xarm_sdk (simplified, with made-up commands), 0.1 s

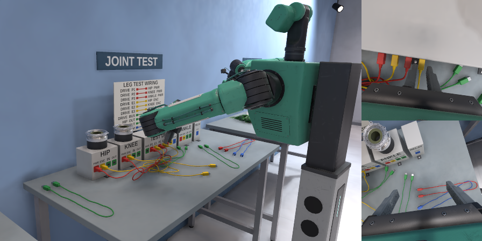R 552 -258 293, 37 1 -93, 0 -100 -1, 110. L 659 88 80, 36 5 -93, 13 -99 0, 22. Camera -418 1121 537, 67 -71 -22, -72 -70 4
right.set_servo_cartesian([552.2, -257.9, 293.0, -179.7, -21.9, 0.1])
right.set_gripper_position(850)
left.set_servo_cartesian([658.8, 88.3, 79.7, -179.8, -21.4, 7.1])
left.set_gripper_position(168)

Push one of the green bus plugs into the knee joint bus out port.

right.set_servo_cartesian([552.0, -257.8, 293.1, -179.7, -21.9, 0.1])
left.set_servo_cartesian([640.7, 60.2, 99.7, -179.0, -21.6, -3.3])
